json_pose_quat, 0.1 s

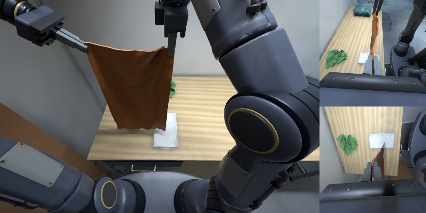R 415 -32 1335, 21 0 -98, -98 1 -21, 4. L 417 230 1342, 0 -82 -58, -100 0 0, 3. Base. Head 0 50. Camera 49 1 1508, 64 0 -77, 0 -100 0
{"right": {"position": [0.415, -0.032, 1.335], "rotation": [0.073, -0.700, 0.707, -0.075], "gripper": 0.004}, "left": {"position": [0.417, 0.230, 1.342], "rotation": [0.325, 0.626, -0.630, 0.326], "gripper": 0.003}, "base": [0.000, 0.000, 0.000], "head": [0.001, 0.879]}

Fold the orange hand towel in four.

{"right": {"position": [0.415, -0.031, 1.335], "rotation": [0.073, -0.700, 0.706, -0.074], "gripper": 0.000}, "left": {"position": [0.417, 0.231, 1.342], "rotation": [0.325, 0.626, -0.629, 0.326], "gripper": 0.000}, "base": [0.000, -0.004, 0.000], "head": [0.001, 0.881]}
